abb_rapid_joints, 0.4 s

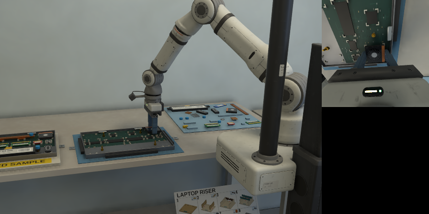R joints -37 47 98 0 35 -53, 509 339 849, 0 0 -100, 100 0 0, 53. Torso joints 537. Base. Camera -994 756 1430, 91 -28 -30, -28 -96 1
MoveAbsJ [-37.0,46.9,97.9,-0.1,35.1,-52.7], vmax, fine, tool0;
g_MoveTo 52.9;
Set_torso [536.8];
Set_base [0.0,0.0,0.0];

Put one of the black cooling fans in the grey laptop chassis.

MoveAbsJ [-37.0,47.4,97.8,-0.1,34.6,-52.7], vmax, fine, tool0;
g_MoveTo 46.9;
Set_base [0.1,0.0,0.0];
